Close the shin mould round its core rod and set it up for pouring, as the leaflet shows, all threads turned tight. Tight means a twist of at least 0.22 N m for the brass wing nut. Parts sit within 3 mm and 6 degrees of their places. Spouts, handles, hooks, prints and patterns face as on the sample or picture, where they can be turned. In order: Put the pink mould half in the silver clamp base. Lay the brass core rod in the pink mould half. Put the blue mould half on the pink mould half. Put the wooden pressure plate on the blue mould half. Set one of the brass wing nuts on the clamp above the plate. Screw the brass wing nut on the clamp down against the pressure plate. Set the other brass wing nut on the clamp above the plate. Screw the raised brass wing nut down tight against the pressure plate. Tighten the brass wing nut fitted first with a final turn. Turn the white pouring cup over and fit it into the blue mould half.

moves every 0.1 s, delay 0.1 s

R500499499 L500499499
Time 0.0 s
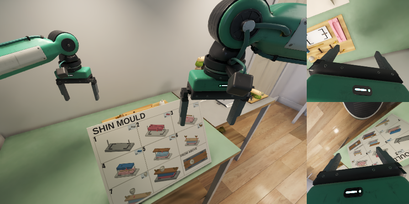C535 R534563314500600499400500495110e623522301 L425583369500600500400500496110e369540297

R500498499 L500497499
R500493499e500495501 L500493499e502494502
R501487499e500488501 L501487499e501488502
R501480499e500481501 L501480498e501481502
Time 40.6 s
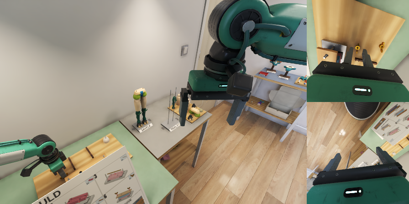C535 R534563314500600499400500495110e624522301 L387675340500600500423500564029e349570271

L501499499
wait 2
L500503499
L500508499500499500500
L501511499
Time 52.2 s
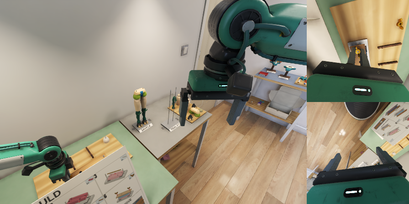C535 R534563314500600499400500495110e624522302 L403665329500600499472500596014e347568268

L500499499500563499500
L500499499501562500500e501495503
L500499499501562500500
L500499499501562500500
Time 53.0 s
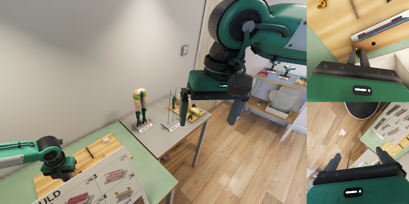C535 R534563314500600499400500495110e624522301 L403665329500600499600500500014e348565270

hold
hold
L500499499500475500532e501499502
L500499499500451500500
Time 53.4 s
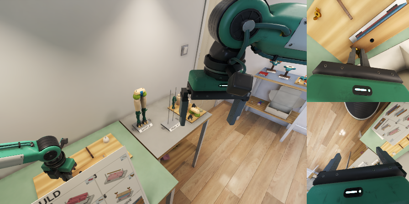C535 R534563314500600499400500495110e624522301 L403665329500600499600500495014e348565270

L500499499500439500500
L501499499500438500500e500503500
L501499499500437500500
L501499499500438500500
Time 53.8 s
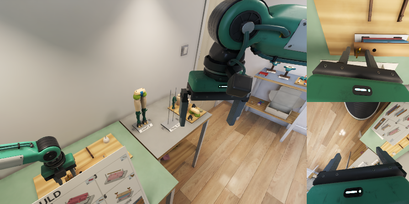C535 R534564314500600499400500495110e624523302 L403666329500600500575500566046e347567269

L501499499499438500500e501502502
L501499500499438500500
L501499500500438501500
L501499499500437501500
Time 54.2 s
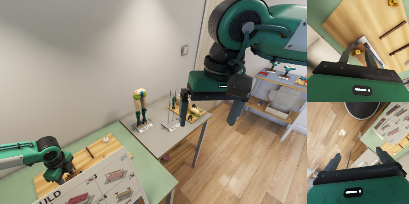C535 R534564314500600499400500495110e624522302 L403665329501600499495501600046e347567269

L501499499500438500500e500503500
L501499499500438500500
L501499499500438500500
L501499499499442500462e501502502
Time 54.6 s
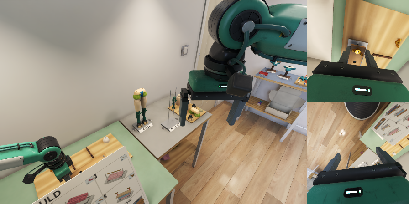C535 R534563314500600499400500495110e624522301 L403665329500600500413500550046e347570267

L500499499499461500500
L501498500500487500500
L501499499501521500500
L501499499501548500500
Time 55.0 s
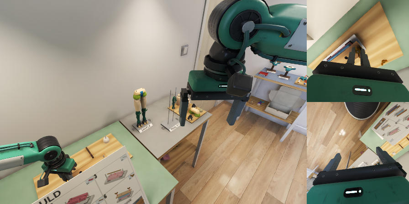C535 R534564314500600499400500495110e624522301 L403665329500600499401500510014e347570267

L501499499500560500500e501498503
L500499499500562500500
L500499499500563500500e501494504
L500499499501563500500
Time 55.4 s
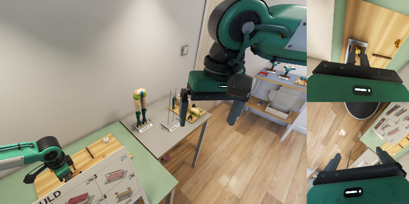C535 R534564314500600499400500495110e624523301 L403666329500600499433501574014e347569268

L500499499501563500500
L500499499501563500500e502497504
L500499499500563500500
L500499499500562500500
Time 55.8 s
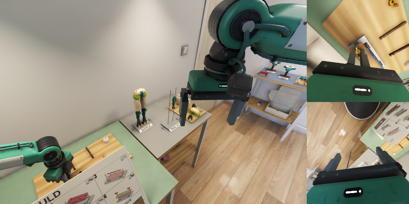C535 R534563314500600499400500495110e624522302 L403665329500600499527500596014e347567269

L500499499501563500500e502497504
L500499499501563500500
L500499499501563500500
L500499499500554500532e501497503
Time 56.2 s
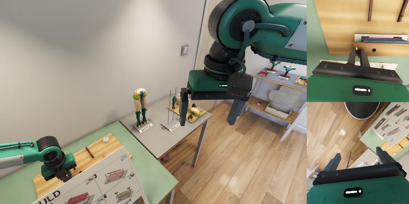C535 R534563314500600499400500495110e624522301 L403665329500600499587500548014e347566269

L500499499500513500500
L501499500500468500500
L501499499500443500500e500503500
L500499499500438500500
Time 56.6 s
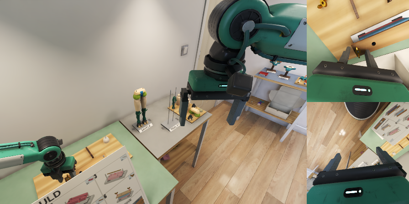C535 R534563314500600499400500495110e624522301 L403665329500600499593500538046e347566269

L501499499500438500500
L501499499500438500500e501501502
L501499499500437500500
L501498500500437501500
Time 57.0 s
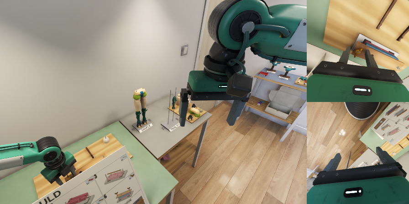C535 R534563314500600499400500495110e624522301 L403665329500600500529500596046e347567269

L501499499499438500500
L501499499499438500500e501502502
L500499499499438500500
L501499499500438500500
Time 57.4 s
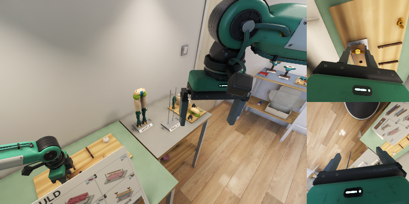C535 R534564314500600499400500495110e624522302 L403666329500600499443501582046e347568268

L501500499500437501500
L501499499500441501462e500501501
L501499499500462500500
L501498500500488500500
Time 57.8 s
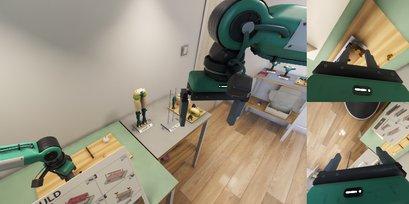C535 R534564314500600499400500495110e624523302 L403666329500600499402500520043e347570268

L500499499500521500500
L501499499500547500500
L501499499500560500500
L500499499500562500500e501497503
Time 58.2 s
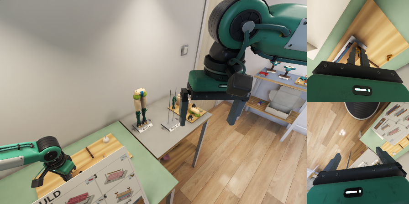C535 R534563314500600499400500495110e624522301 L403666329500600499408500538014e347569268

L500499499501563499500
L500499499501563499500e501494503
L500499499501563500500
L500499499500563501500
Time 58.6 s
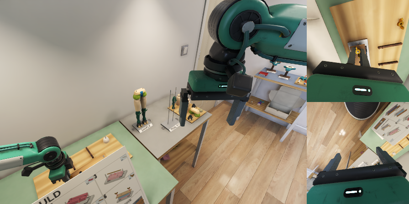C535 R534563314500600499400500495110e624522302 L403666329501600500483501599014e347567268

L500499499500562501500e502497505
L500499499501562500500
L500499499501563500500
L500499499501563500500e502497504
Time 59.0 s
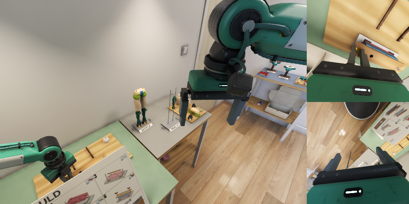C535 R534563314500600499400500495110e623522301 L403665329500600500566500575014e347566269

L500499499500563500500
L500499499500554500532
L500499499500513500500e502498504
L500499499500468500500
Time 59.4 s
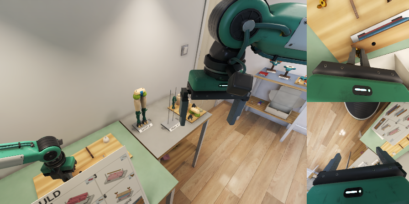C535 R534563314500600499400500495110e623522301 L403665329500600499600500510022e347565270

L501498500500443500500
L501499499500438500500
L501499499500437500500e501504501
L501499499500438500500
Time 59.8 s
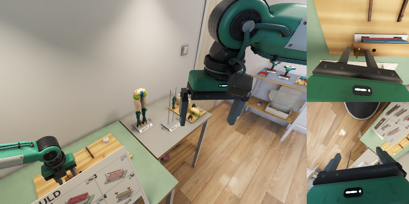C535 R534563314500600499400500495110e624522301 L403665329500600499575500566046e347567269

L501499499500438500500
L501499499499438500500e501502502
L501499499499437500500
L501499500499438501500
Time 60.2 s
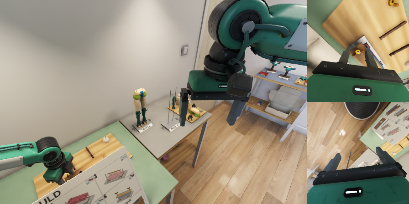C535 R534563314500600499400500495110e624522302 L403666329500600500495500600046e347568268

L500499499500438501500e500503500
L501499499500438500500
L501499499500438500500
L501499499499441500462e501503502
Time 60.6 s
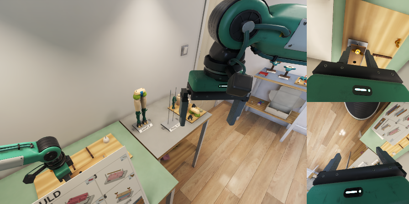C535 R534564314500600499400500495110e624522301 L403666329500600500419500559046e347569268

L500499499500461500500
L501498500500483500500
hold
hold
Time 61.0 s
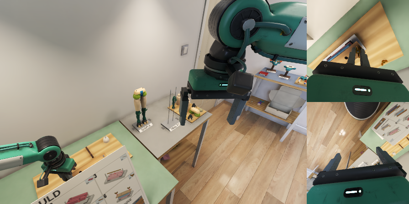C535 R534563314500600499400500495110e624522301 L403665329500600499400500506015e347569267

hold
hold
L500499498501525500500
L500499498501550500500
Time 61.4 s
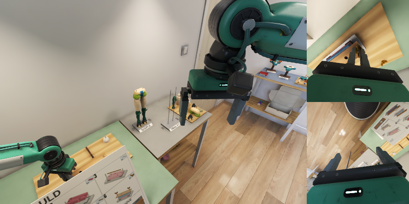C535 R534563314500600499400500495110e624522301 L403665329500600500401500517014e347569267

L500499498500562500500e501496503
L500499498500563500500
L500499498500563500500
L500499498500563500500e502496505
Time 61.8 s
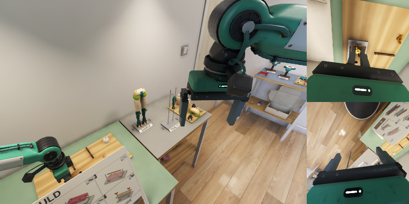C535 R534564314500600499400500495110e624522301 L403666329501600500442501582014e347569268

L500499499501562500500
L500499499501563500500
L500499499501563500500e501496503
L500499499501563501500
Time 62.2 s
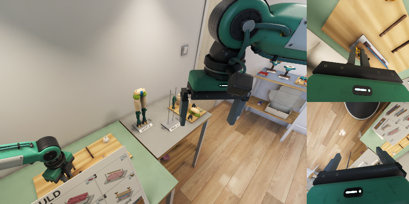C535 R534563314500600499400500495110e624522301 L403665329501600499527501596014e347567268

L500499499501563500500
L500499499500562500500e501495504
L500499499500562500500
L500499499501555500532
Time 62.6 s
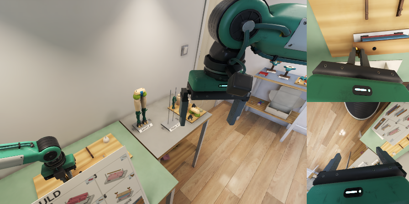C535 R534563314500600499400500495110e624522302 L403665329500600499592500539014e347566269

L500499499501513500500
L500499499500468500500e501500502
L500499499500443500500
L501499500500438501500
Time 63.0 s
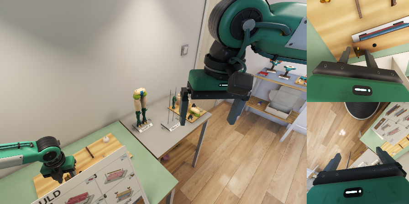C535 R534563314500600499400500495110e624522301 L403665329500600499592500538046e347565269

L501499499500438501500e501503502
L501499499500438500500
L501499499500437500500
L501499499499437500500
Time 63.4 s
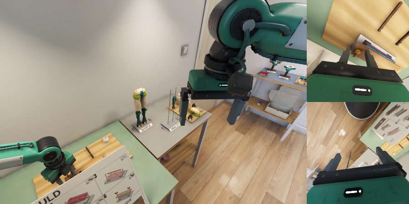C535 R534563314500600499400500495110e624522301 L403665329500600500529500596046e347566269

L501499499500438500500e501501502
L500499499500438500500
L501498499500438500500
L501499499500438500500
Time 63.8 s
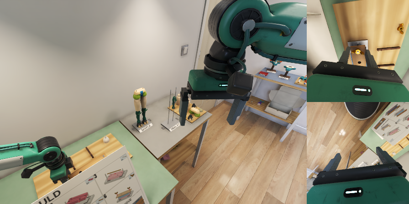C535 R534563314500600499400500495110e624522301 L403665329500600500443500582046e347568268

L501499499500438500500e501504501
L500499500500441500462
L500499499499461500500
L501499499500487500500
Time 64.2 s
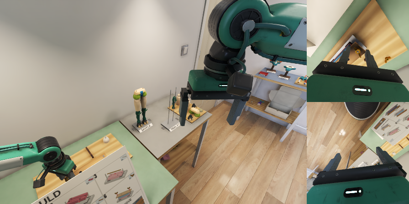C535 R534563314500600499400500495110e624522301 L403666329500600499400500509026e347570267

L501499500500521500500
L501499500500548500500e502497505
L501499499501560500500
L501499499501563500500e501495503
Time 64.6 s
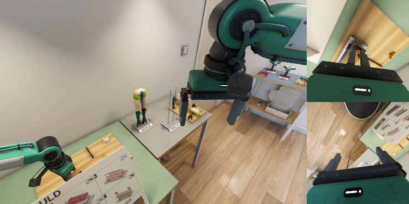C535 R534563314500600499400500495110e624522302 L403666329500600499412500548014e347570268

L501499499500563500500
L501499499500563500500
L501499499500563500500e502496505
L501499499500563500500
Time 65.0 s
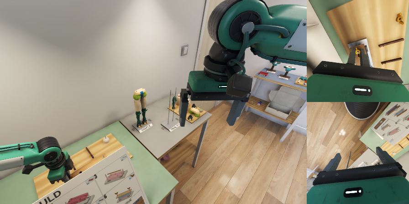C535 R534564314500600499400500495110e624523301 L403666329500600499494501600014e347568268

L501499499500562500500
L501499499500563499500e501496503
L501499498500563499500
L501499498501563500500
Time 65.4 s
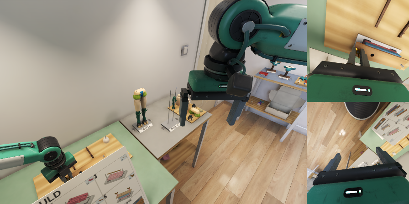C535 R534564314500600499400500495110e624523301 L403666329500600499567501575014e347567269

L501499498501562500500e501496503
L500499498500554500532
L500499498499513500500
L500499499500468500500
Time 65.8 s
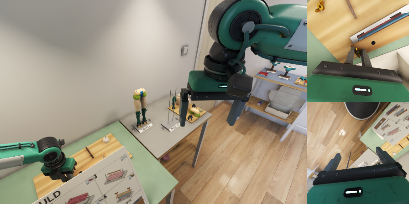C535 R534564314500600499400500495110e624522301 L403666329500600499599500510044e348565270

L501499499500443500500e499502499
L501499499500438500500
L501498500500438500500
L500499499500438500500e501503501
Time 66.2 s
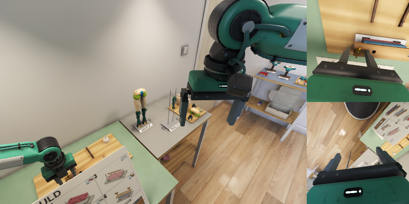C535 R534563314500600499400500495110e624522301 L403666329500600500559500581046e347567269

L500499498499437500500
L501499499500438500500
L501499499500438501500e501503502
L501499499500438500500
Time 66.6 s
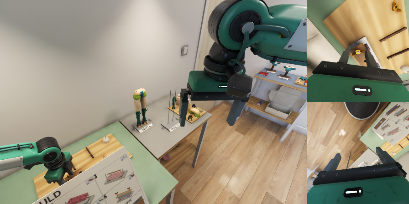C535 R534564314500600499400500495110e624522302 L403666329500600500484500599046e347568268

L501498500500437500500
L501499499499437500500e501502502
L501499499499438500500
L501499500500442500462
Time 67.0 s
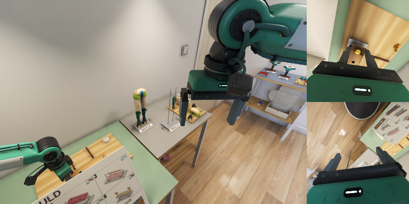C535 R534563314500600499400500495110e624522301 L403666329500600499413500549046e347569268

L500500499500461500500
L500499499500487500500
L500499499500521500500
L501499499500547500500e501495504
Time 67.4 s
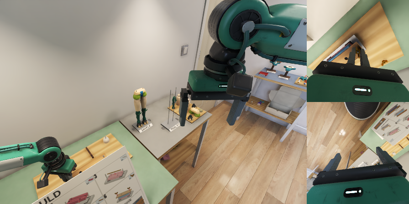C535 R534563314500600499400500495110e624522301 L403666329500600499401500510014e347570267

L501499499501560500500
L501499499501562500500
L501499499500563500500e502496505
L501499499500563500500
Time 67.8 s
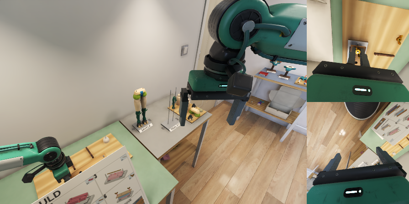C535 R534563314500600499400500495110e624522301 L403666329500600500441500581014e347569268

L501499499500562500500
L501499499501562500500
L501499499501562500500e501496503
L501499499500562500500
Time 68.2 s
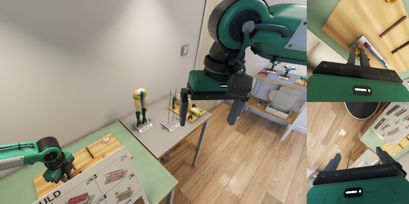C535 R534563314500600499400500495110e624522301 L403666329500600500537500593014e347567269

L501499499500562500500
L501499499500562500500e501495504
L500499498500562500500
L500499498500559500500
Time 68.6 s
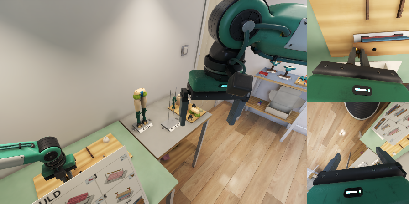C535 R534563314500600499400500495110e624522301 L403666329500600499591501540014e348566270

L500499498500538500500
L500499498500515500500
hold
hold
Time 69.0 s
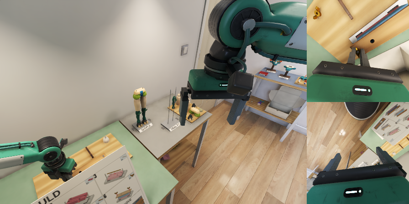C535 R534563314500600499400500495110e624522301 L403666329500600500600500496014e348565270

L500499498500500500516
hold
hold
L500498500500499500500
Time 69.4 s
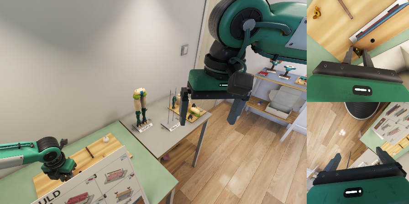C535 R534563314500600499400500495110e624522301 L403666328500600500600500496030e348565270

L501497500
L501493500
L501487499500499500500
L499482500500496500500e498493497
